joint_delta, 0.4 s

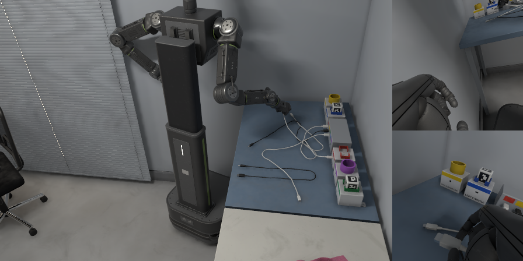R joints -47 11 25 110 9 -28 65, 234 -433 69, 39 20 -90, 45 -89 -1, 6, tips 15 26 90, 15 50 92, 5 38 53, -9 36 47, -19 35 42. L joints -40 72 -38 118 -23 -2 71, 131 222 75, -21 -27 -94, -79 62 0, 13, tips 14 -21 90, 15 -58 91, 6 -37 62, -8 -33 55, -18 -33 50. Torso joints 929. Base. Camera -1359 -989 1152, 66 48 -58, 54 -84 -9

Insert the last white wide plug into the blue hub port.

R523365601532412440577494t502513494i503488492m500500500r500500500l500500500 L499500501501500500500501t500500500i500500500m500500500r500500500l501500499 B500500500
